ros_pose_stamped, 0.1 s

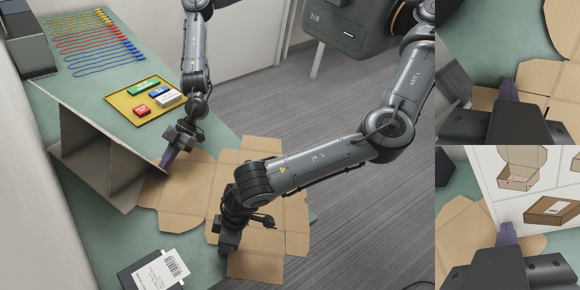R 649 -62 867, 73 23 -65, 29 -96 -1, 0. L 636 262 835, 17 -1 -98, -66 -74 -11, 0. Base. Camera 891 580 1622, -41 -59 -70, -84 54 3
right_pose: {position: {x: 0.6485, y: -0.0625, z: 0.8669}, orientation: {x: -0.897, y: -0.131, z: -0.416, w: 0.068}}
right_gripper: {position: 0.0000}
left_pose: {position: {x: 0.6357, y: 0.2616, z: 0.8347}, orientation: {x: -0.930, y: 0.358, z: -0.084, w: 0.025}}
left_gripper: {position: 0.0000}
base: {forward: 0.0000, left: 0.0000, turn_left: 0.000}

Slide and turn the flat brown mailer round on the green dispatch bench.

right_pose: {position: {x: 0.6494, y: -0.0640, z: 0.8650}, orientation: {x: -0.900, y: -0.130, z: -0.411, w: 0.064}}
right_gripper: {position: 0.0050}
left_pose: {position: {x: 0.6349, y: 0.2582, z: 0.8357}, orientation: {x: -0.930, y: 0.356, z: -0.084, w: 0.025}}
left_gripper: {position: 0.0003}
base: {forward: 0.0001, left: 0.0000, turn_left: 0.001}
